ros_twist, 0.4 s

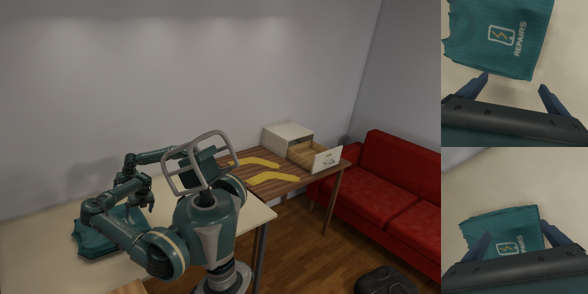R 634 -144 960, 28 3 -96, -44 -89 -16, 102. L 444 -52 959, 22 2 -98, -42 -90 -11, 106. Base. Camera -463 753 1944, 44 -77 -46, -85 -52 5

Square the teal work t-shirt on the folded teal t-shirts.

right_twist: {linear: {x: 0.037, y: 0.089, z: 0.099}, angular: {x: 0.04, y: -0.22, z: -0.02}}
right_gripper: {position: 0.110}
left_twist: {linear: {x: 0.012, y: 0.099, z: 0.097}, angular: {x: 0.03, y: -0.09, z: -0.02}}
left_gripper: {position: 0.110}
cmd_vel: {linear: {x: 0.000, y: 0.000}, angular: {z: 0.000}}
